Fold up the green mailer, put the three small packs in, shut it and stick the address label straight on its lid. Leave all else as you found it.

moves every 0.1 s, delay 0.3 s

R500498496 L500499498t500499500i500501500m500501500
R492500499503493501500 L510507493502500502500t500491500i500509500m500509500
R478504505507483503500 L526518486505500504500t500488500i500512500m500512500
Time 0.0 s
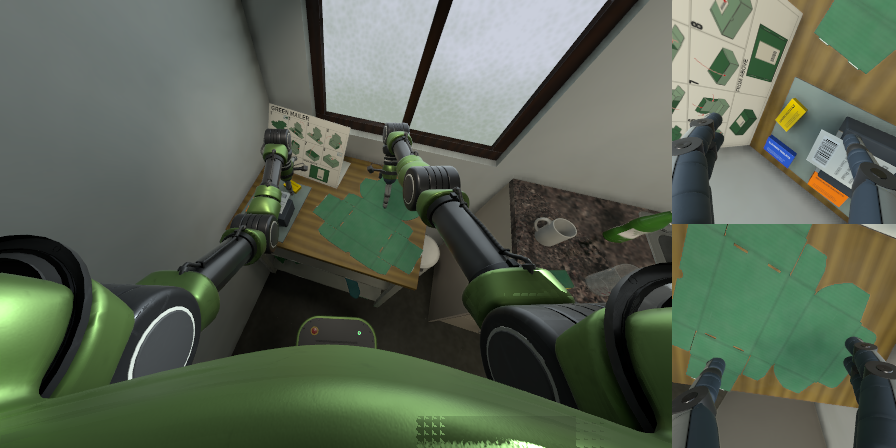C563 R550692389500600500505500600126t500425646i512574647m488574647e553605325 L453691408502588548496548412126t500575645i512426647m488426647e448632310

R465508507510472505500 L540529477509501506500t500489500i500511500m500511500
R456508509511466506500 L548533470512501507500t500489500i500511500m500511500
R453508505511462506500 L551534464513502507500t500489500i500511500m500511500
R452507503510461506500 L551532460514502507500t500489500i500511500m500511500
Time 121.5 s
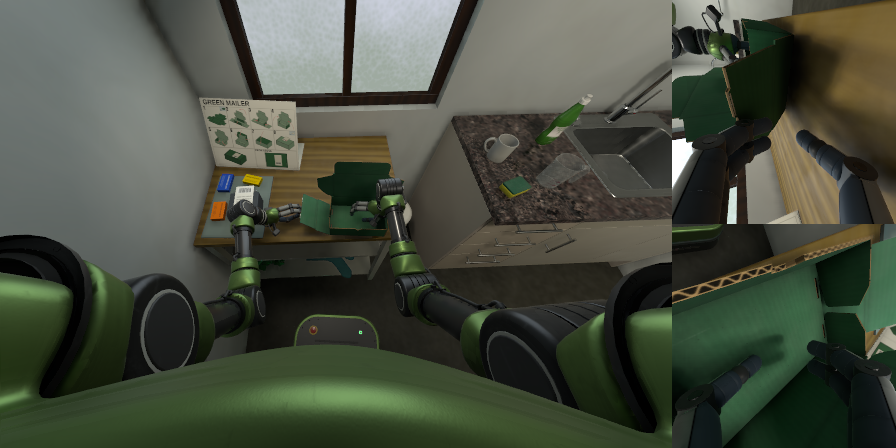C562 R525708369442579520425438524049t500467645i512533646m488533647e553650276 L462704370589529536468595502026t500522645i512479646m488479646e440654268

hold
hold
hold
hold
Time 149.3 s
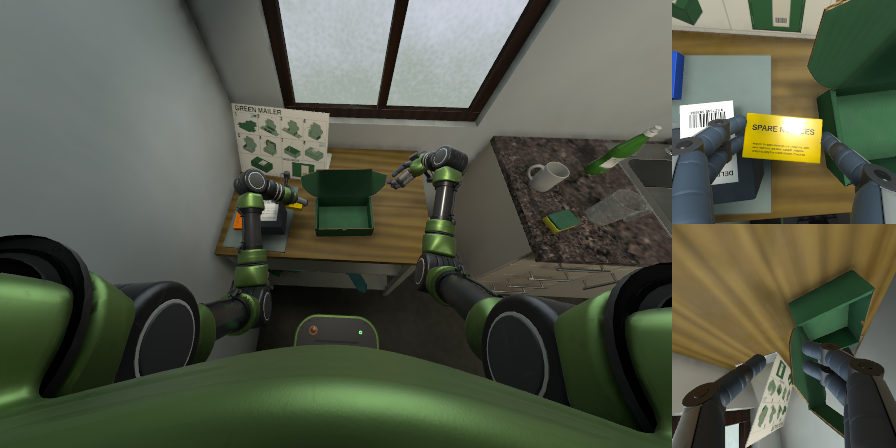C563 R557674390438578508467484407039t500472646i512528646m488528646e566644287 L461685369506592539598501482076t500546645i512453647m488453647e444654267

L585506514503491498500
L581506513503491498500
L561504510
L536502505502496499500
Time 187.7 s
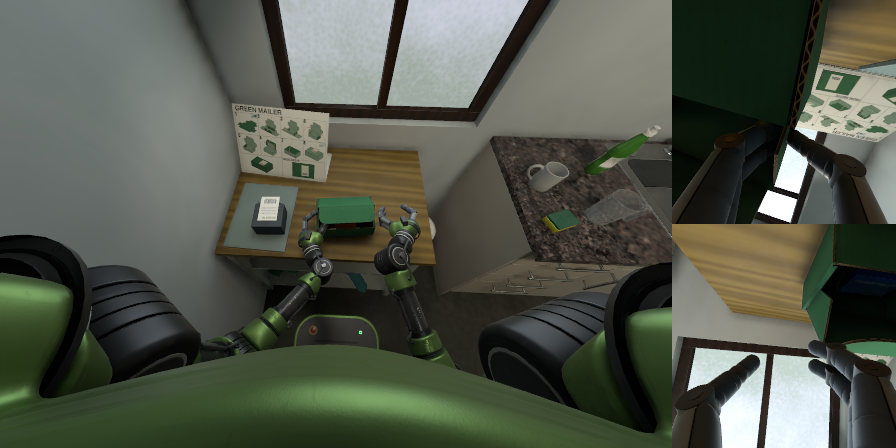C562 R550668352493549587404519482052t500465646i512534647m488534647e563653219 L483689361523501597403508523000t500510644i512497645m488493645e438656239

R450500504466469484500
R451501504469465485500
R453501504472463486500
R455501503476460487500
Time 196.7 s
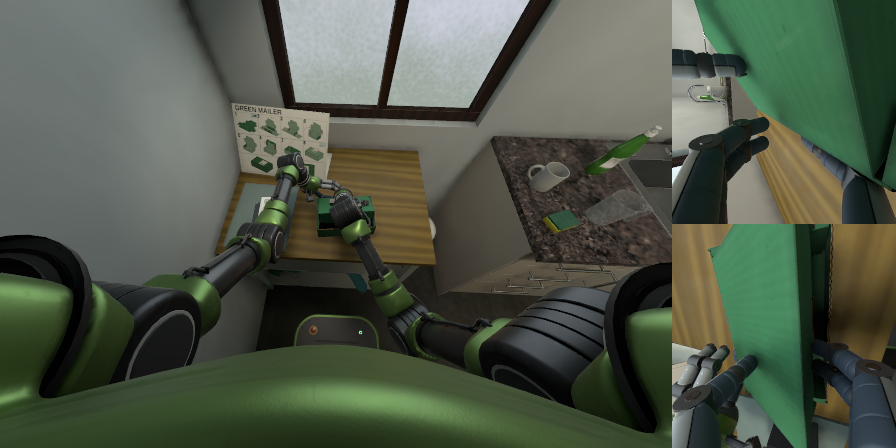C563 R506688360499596527505527404057t500462646i512537647m488537647e548655255 L500696387588547493453588504033t500527646i512476647m488477646e451636305

R501504489484500499500 Li500510497
R500502492478500499500t500506499i500496499m500497499
R500502495475500498500t500509499i500495499m500496500 Lt500510504i500494503m500493503
R500502496473500499500 L498497500t500511504i500492503m500491503
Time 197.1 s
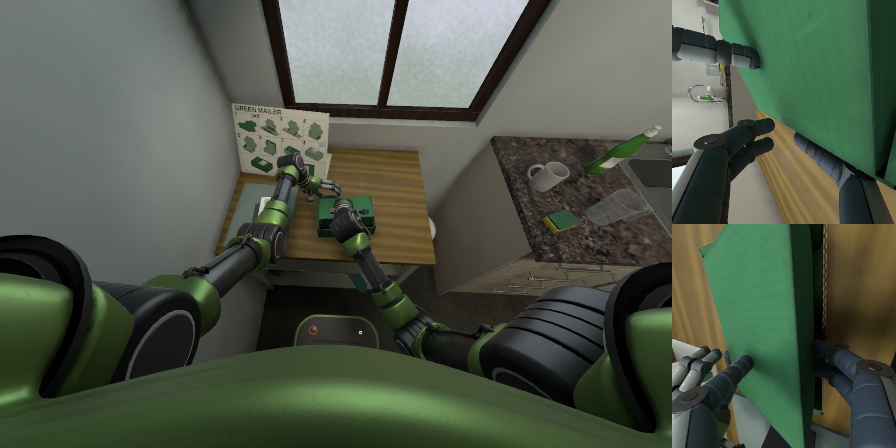C562 R506691357499595532505532405063t500457646i512538647m488538647e551656249 L500696387588547493453588504015t500516643i512484645m488484645e451636306

R500504497473499499500i500495499m500495499 L486489502
R500507497474499499500t500509499i500494499m500495499 L473480505
R500510498478499499500t500510499m500494499 L464470504
R500512498483500499500t500510499i500493499m500494499 L461463501i500499500
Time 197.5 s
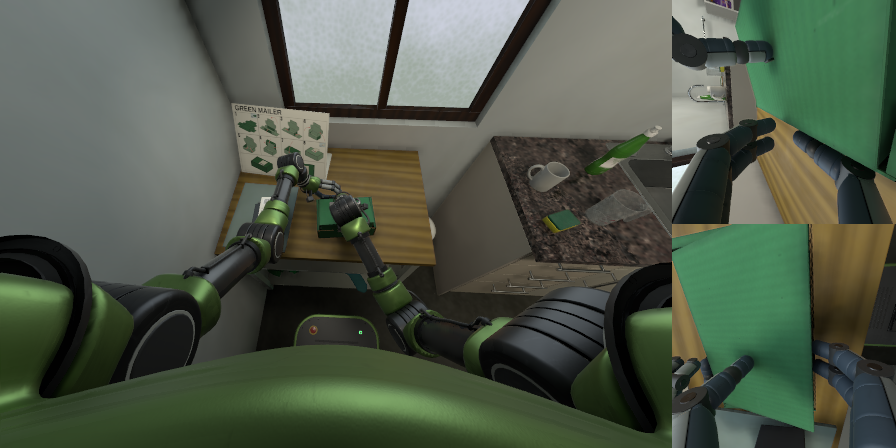C563 R506692355500600508504508400062t500458645i512537647m488537647e547655257 L500696387588547493453588504022t500520645i512481646m488481646e451636306

R500508499489500499500t500498501i500504501m500503501 L464458496
R501503498t500495502 L468457492499499500500
R501497497t500492503 L473469491495490502500
R501490497t500492502 L476485492491479505500
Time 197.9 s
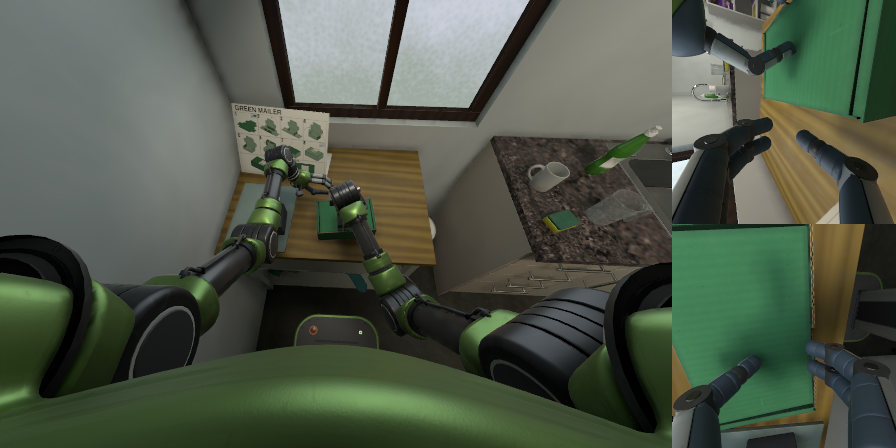C563 R506694355501599487505487401046t500468644i512531646m488532646e543652267 L490687388588547493453588504025t500522645i512479647m488479647e447636305

R501483499t500493502 L481497494487469508500
R502478501499502500500t500494501 L485502495485463509500
R508480503498512503500t500500499 L488503495484460510500
R515485505496524505500t500503499 L489503495485458511500
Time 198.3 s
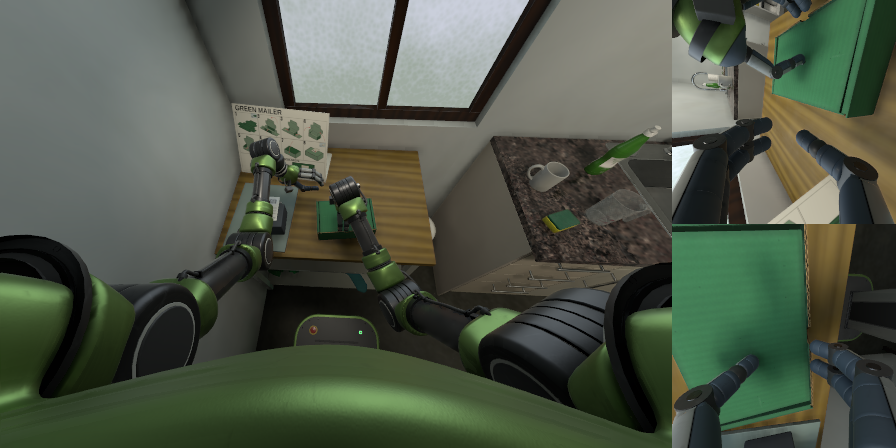C563 R506693354501599483505483402057t500462646i512536647m488536647e543651270 L481678386587550501451587493026t500522645i512479647m488479647e444639301

R521490507494533507500 L490503495487457511500
R524493509492538508500 L490503495490456511500
R525495509492540509500 L490504496493455511500
R525495510492540509500 L490504496495454510500
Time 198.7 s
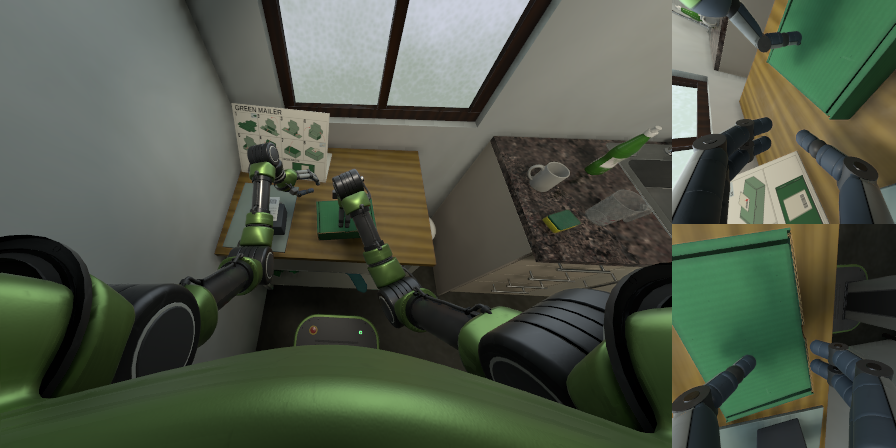C563 R508687355496598481492480402058t500461646i512536647m488536647e543651271 L477680386574561527452577458026t500522645i512479647m488479647e445644293

R525495509492540508500 L490504496496454510500
R525495509492540508500 L491504496496454510500
R525495508492541508500 L491504497496454510500
R525495509492541508500 L491504497497454510500
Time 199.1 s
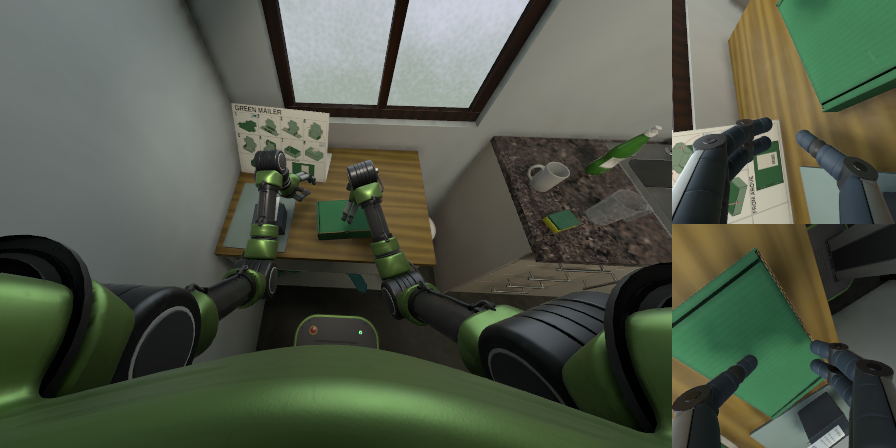C563 R515686358477595478455470416057t500462646i512536647m488536647e544650275 L473681385548571551470568433026t500522645i512479647m488479647e447648285

R525495509492540508500 L490504498497454510500
R525495508492540508500 L490504498498454510500
R524495508492540508500 L490505498498454510500
R524495507492540508500 L491505498498454511500
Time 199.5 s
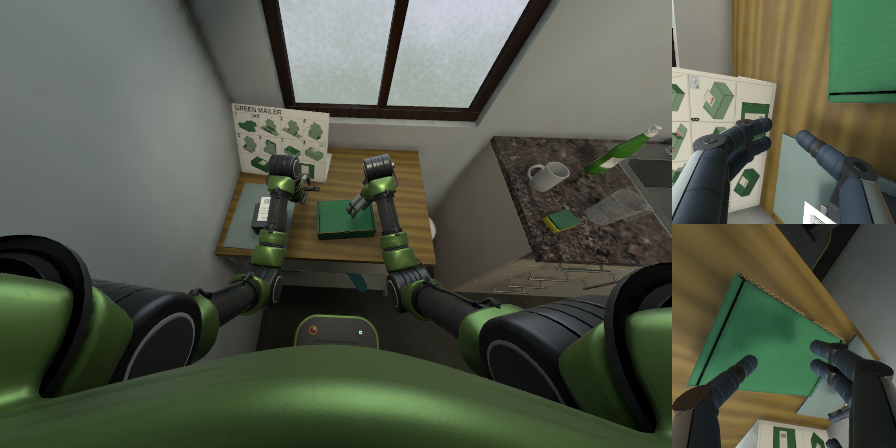C563 R522684361460590484428458445057t500462646i512536647m488536647e548649278 L469683385511577563499563423026t500522645i512479647m488479647e450650281

R524495507492540508500 L490505499497454513500
R523496507493539508500 L491504500497455514500
R517497505495529506500 L491505500497455515500
L490505500499456515500
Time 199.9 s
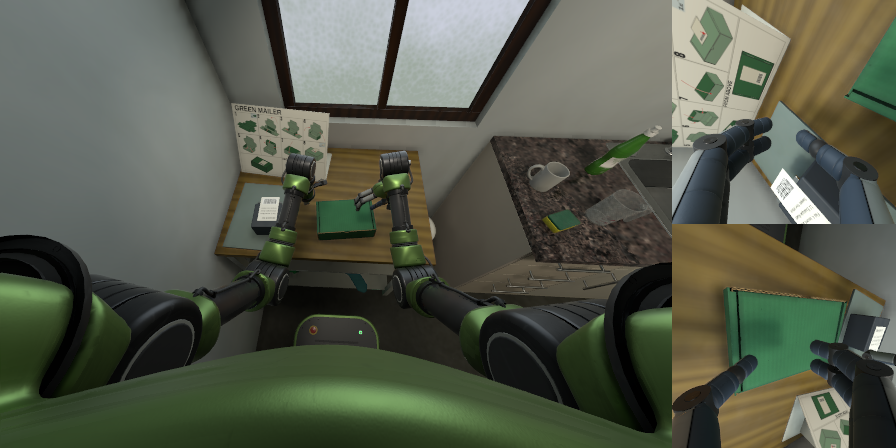C563 R529683364448585496416448483057t500462646i512536647m488536647e551648280 L465685385472578557529563428026t500522645i512479647m488479647e454649283

L490505500502456515500
L489505500506457515500
L489505500509457515500
L489506499512457515500
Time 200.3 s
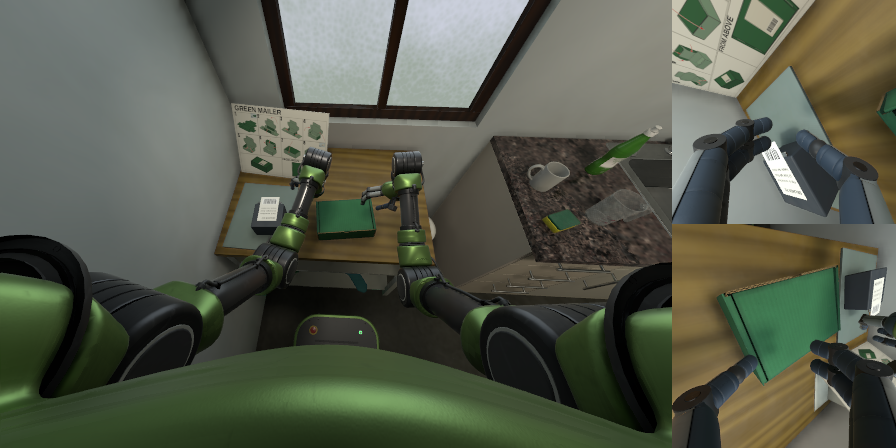C563 R534682366443582508419443511057t500462646i512536647m488536647e554648280 L461687385438572533549567445026t500522645i512479647m488479647e459643293

L489505500514458515500
L488506500515459515500
L481511499514465512500
L475516497512472509500
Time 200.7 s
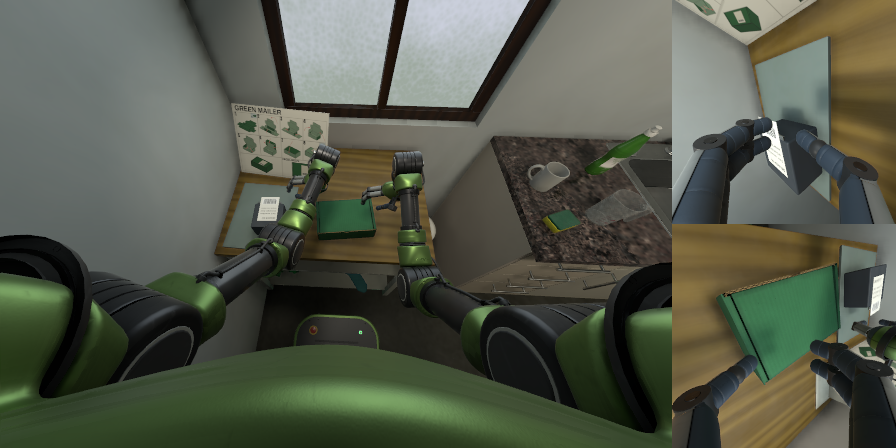C563 R534682366443582508419443512057t500462646i512536647m488536647e554648280 L457688384419558505556580477026t500522645i512479647m488479647e464635303

L477515495508483506500
L485509496504491503500
hold
hold
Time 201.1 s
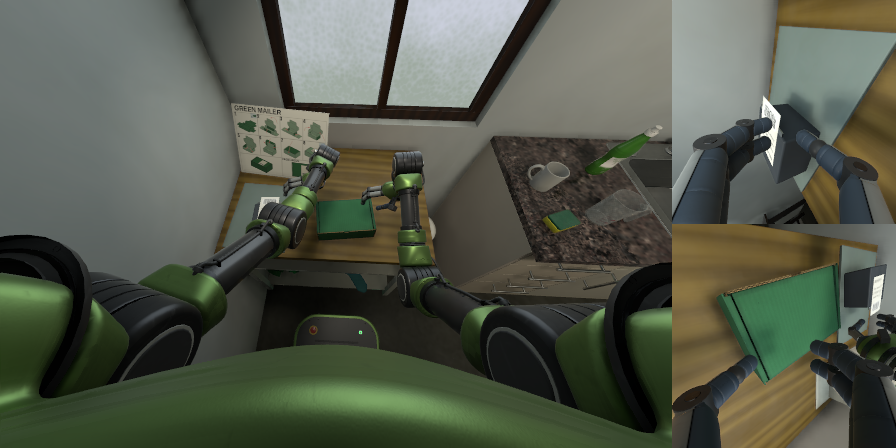C563 R534682366443582508419443511057t500462646i512536647m488536647e554648280 L451692384414548481547588508026t500522645i512479647m488479647e466626313

hold
hold
L492500497
L484501495500501500500
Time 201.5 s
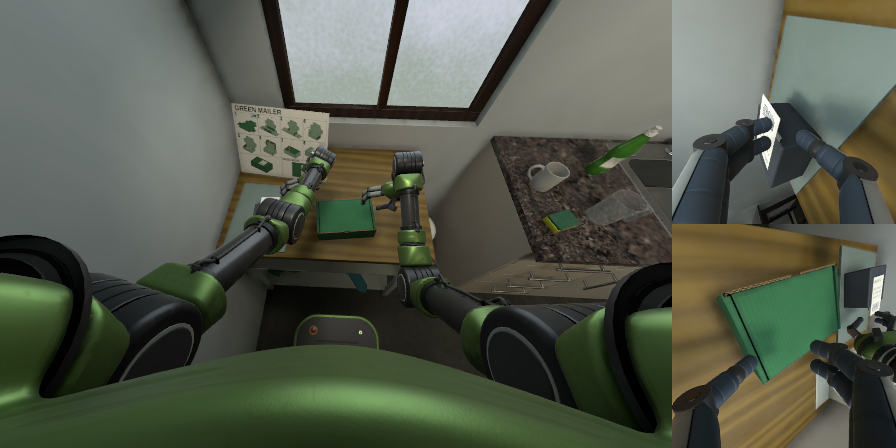C563 R534682366443582508419443511057t500462646i512536647m488536647e554648280 L449694383414547477545588512026t500522645i512479647m488479647e465624315

L478502493
L477501492
L478500492
L480499493
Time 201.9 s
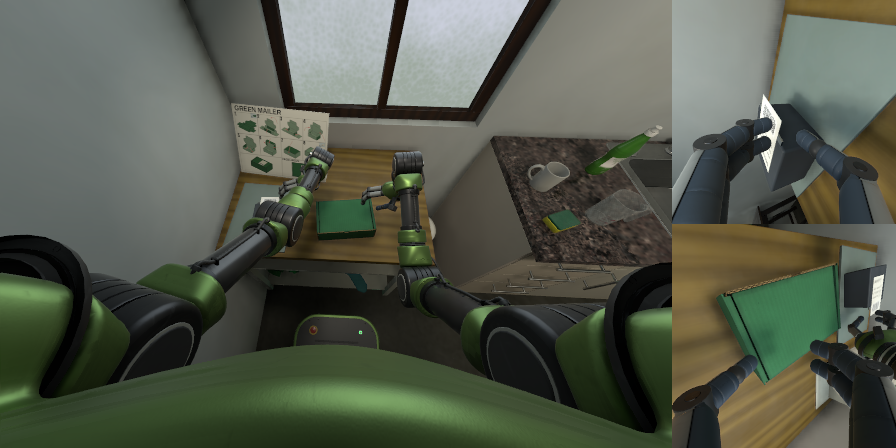C563 R534682366443582508419443511057t500462646i512536647m488536647e554648280 L447694383414547478545588512026t500522645i512479647m488479647e464625314

L485499495
hold
hold
hold
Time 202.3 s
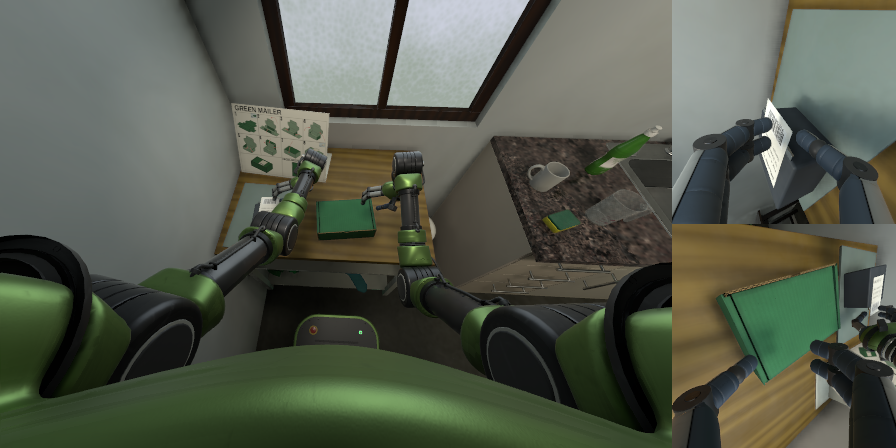C563 R534682366443582508419443511057t500462646i512536647m488536647e554648280 L440694381414547478545588512026t500522645i512479647m488479647e461630310

R500499499
hold
Rt500504500i500496500m500496500 Lt500496500i500504500m500504500
Rt500512500i500488500m500488500 Lt500495500i500505500m500505500
Rt500512500i500488500m500488500 Li500505500m500505500
Rt500512500i500487500m500488500 Lt500495500i500505500m500505500
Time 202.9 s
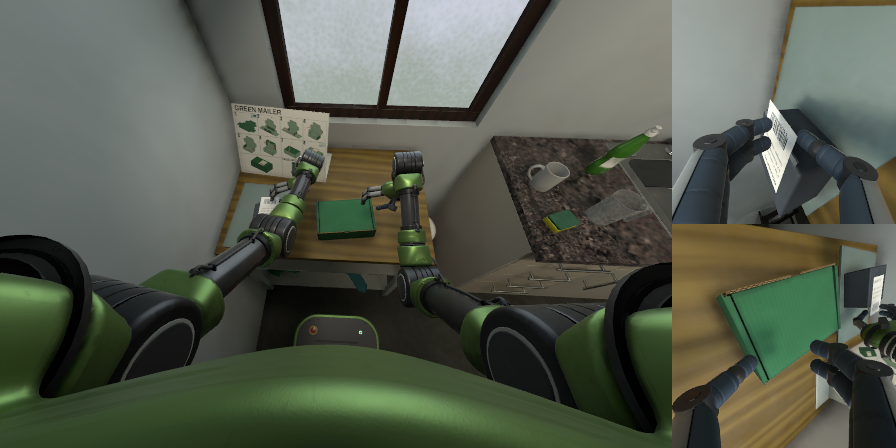C563 R534682366443582508419443511057t500462646i512536647m488536647e554648280 L439694381414547478545588511026t500522645i512479647m488479647e459632309

Rt500512500i500487500m500488500 Lt500495500i500505500m500505500
Rt500502499i500498499m500498499 Lt500495500i500505500m500505500
Rt500503500i500496500m500497500 Lt500495500i500505500m500505500
Rt500502499i500498499m500498499 Lt500495500i500505500m500505500
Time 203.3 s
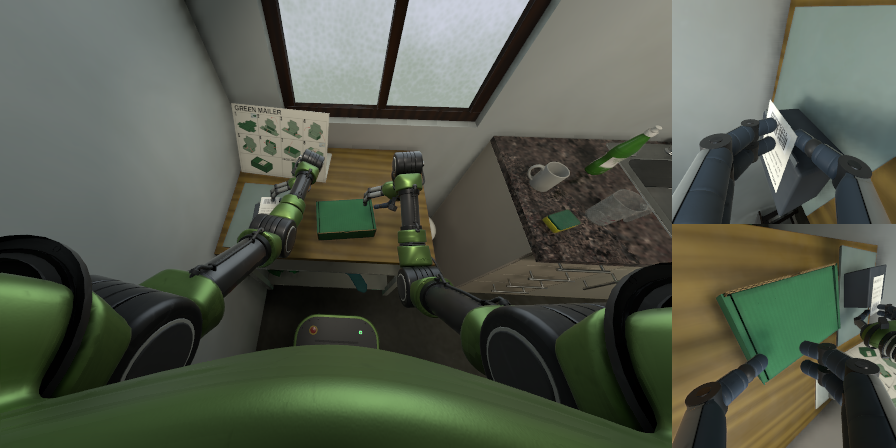C563 R534682366443582508419443511032t500475646i512524647m488524647e554648280 L439694381414547478545588511014t500516645i512485647m488485647e459632309

Rm500497500 Lt500495500i500505500m500505500
Rt500502500i500499500m500499500 Lt500495500i500505500m500505500
Ri500499500 Lt500499500i500501500m500501500
Rt500502500i500498500m500497500 Lt500499499i500501499m500501499
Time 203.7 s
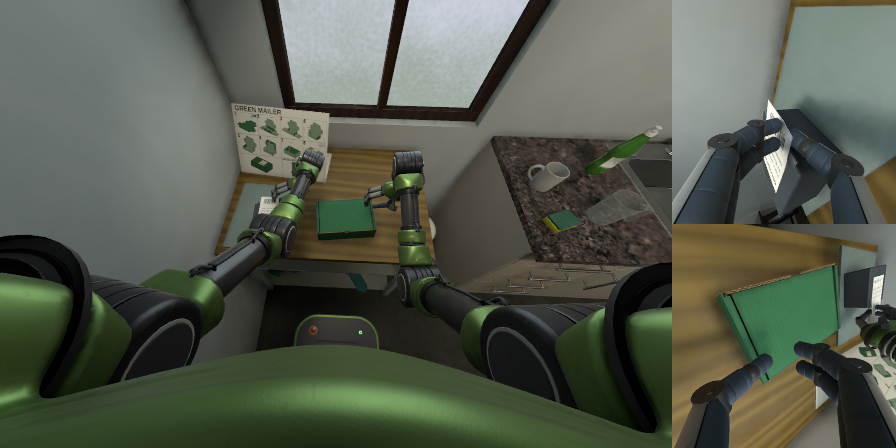C563 R534682366443582508419443511022t500480645i512519647m488519646e554648280 L439694381414547478545588511003t500510645i512490647m488490647e459632309

Rt500501500i500499500m500499500
Ri500499500m500499500 Lt500497499i500502499m500503499
Rt500501500i500499500m500499500
Lt500498500
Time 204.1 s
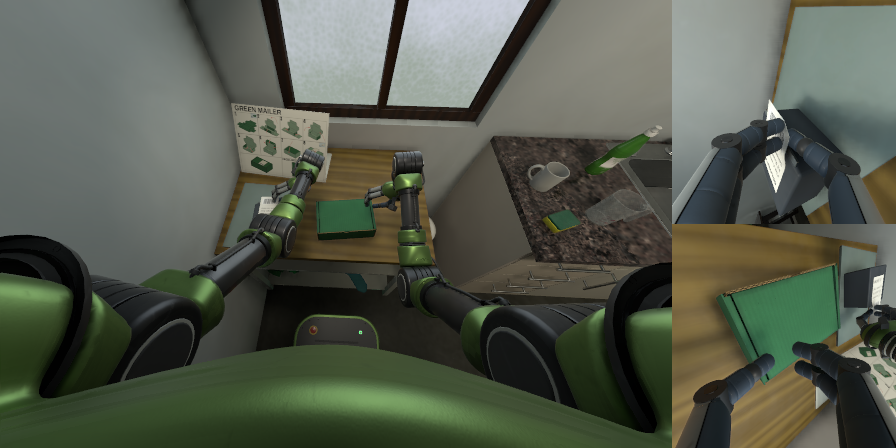C563 R534682366443582508419443511019t500481645i512517646m488518646e554648280 L439694381414547478545588511000t500509645i512492647m488492647e459632309

hold
Rt500501500m500499500
Ri500499500
hold
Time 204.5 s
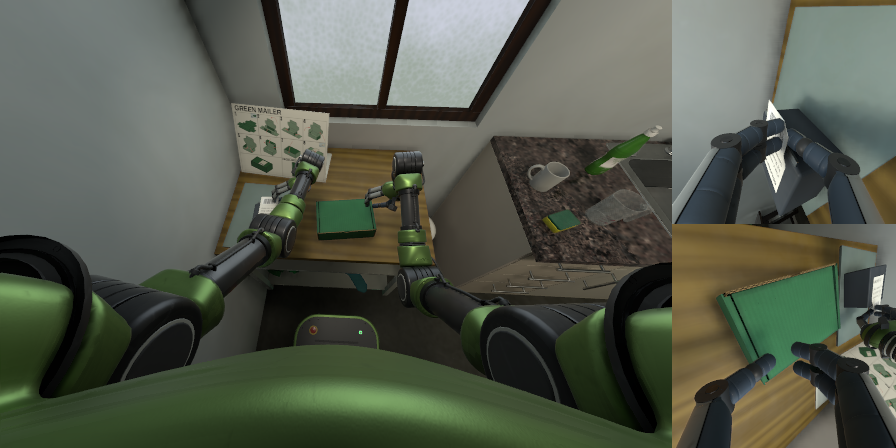C563 R534682366443582508419443511017t500482645i512516646m488517646e554648280 L439694381414547478545588511000t500508646i512492647m488492647e459632309

Ri500500501 L500498499
L500495498
L500491497
Ri500500499 L500486496
Ri500500499 L500481494
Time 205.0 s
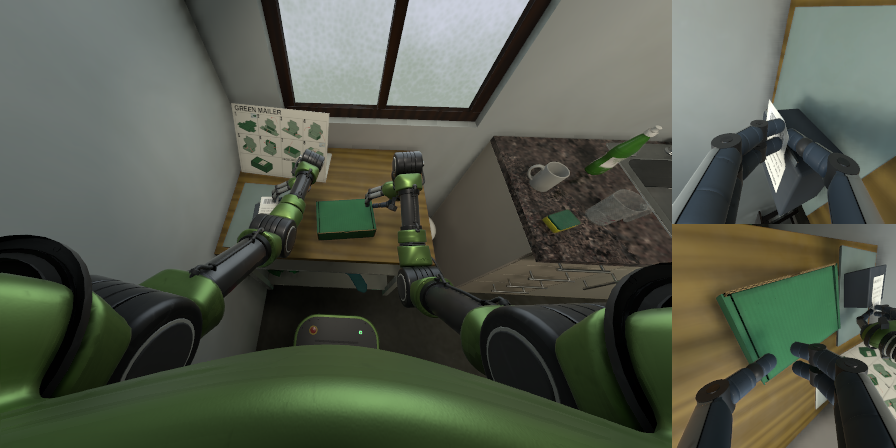C563 R534682366443582508419443511015t500483645i512516647m488516646e554648280 L439694381414547478545588511000t500508646i512492646m488492647e459632309

L500475492
L500470490
L500465488
L501460486501500500500
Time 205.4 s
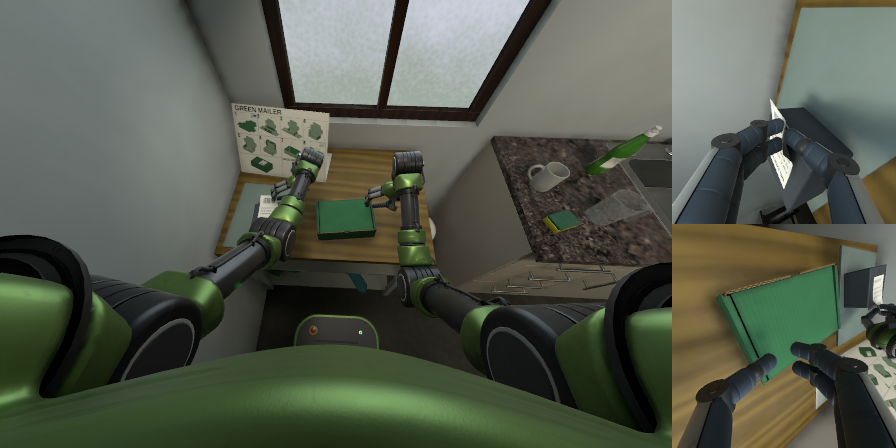C563 R534682366443582508419443511015t500483645i512516646m488516646e554648280 L439690380414547478545588512000t500508646i512492647m488493647e459633307

L505456484505503499500
L511455482509507498500
L516465483509515496500
L519477486506523494500
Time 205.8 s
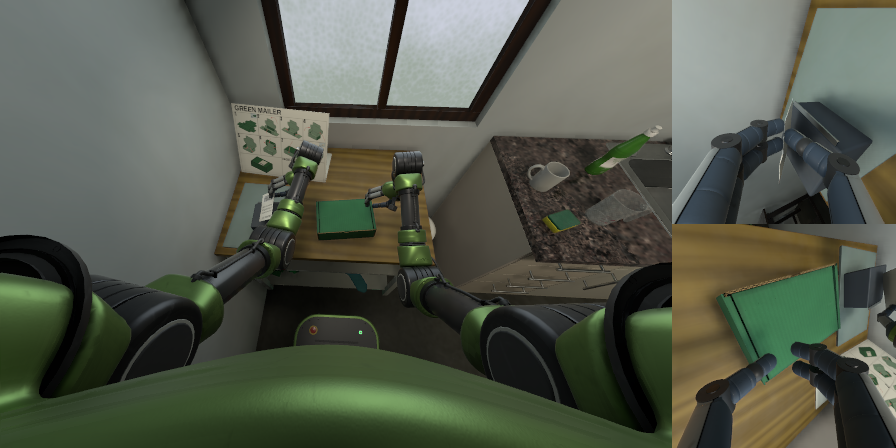C563 R534682366443582508419443511015t500483645i512516646m488516646e554648280 L439680377414547479546588512000t500508646i512492647m488493647e458637303

L522489489502530493500
L524495491500533493500
L527499492498535494500
L527500492498535494500
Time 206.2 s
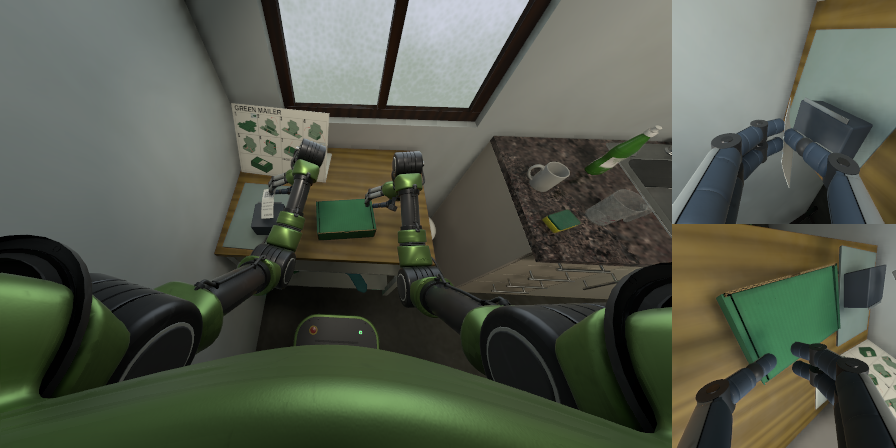C563 R534682366443582508419443511015t500483645i512516646m488516646e554648280 L444670373415553497552585511000t500508646i512492647m488493647e458644293

L528500492497535495500
L528500492497535495500
L528501493497535496500
L528501493498535496500
